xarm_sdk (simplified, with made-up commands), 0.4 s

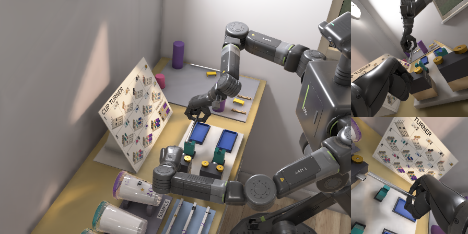R 452 -158 948, 0 0 -100, 92 -39 0, 0, tips 18 36 105, 19 56 107, 6 45 63, -10 43 56, -22 42 51. L 536 36 917, -16 -52 -84, 18 82 -55, 0, tips 21 -44 80, 17 -51 125, 6 -43 75, -10 -40 67, -22 -39 60. Base. Camera 669 1136 2029, -8 -77 -63, -100 6 6
right.set_servo_cartesian([452.2, -158.1, 948.4, 180.0, 0.0, 66.7])
right.set_gripper_position(0)
right.move_thumb(17.7, 36.4, 105.2)
right.move_index(18.6, 56.2, 107.4)
right.move_middle(6.5, 44.7, 62.7)
right.move_ring(-10.3, 42.6, 55.6)
right.move_little(-22.1, 41.7, 50.7)
left.set_servo_cartesian([536.2, 36.4, 916.8, -146.8, -2.0, 166.3])
left.set_gripper_position(0)
left.move_thumb(21.0, -44.2, 80.4)
left.move_index(16.7, -51.0, 125.4)
left.move_middle(5.9, -43.4, 74.6)
left.move_ring(-9.7, -40.3, 66.5)
left.move_little(-22.4, -38.7, 60.1)
base.move(0.0, 0.0, 0.0)

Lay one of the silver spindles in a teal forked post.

right.set_servo_cartesian([452.5, -158.4, 899.8, 180.0, 0.0, 66.7])
right.move_thumb(21.3, 55.4, 94.0)
right.move_index(23.6, 36.3, 92.5)
right.move_middle(6.5, 44.8, 62.7)
right.move_ring(-10.6, 42.2, 55.9)
right.move_little(-21.8, 41.7, 50.4)
left.set_servo_cartesian([534.6, 35.5, 902.1, -147.8, -2.5, 166.4])
left.move_thumb(21.1, -44.4, 79.9)
left.move_index(16.7, -51.9, 125.3)
left.move_middle(6.2, -43.4, 75.4)
left.move_ring(-9.6, -40.1, 67.1)
left.move_little(-22.8, -38.6, 60.8)
base.move(0.0, 0.1, 0.0)
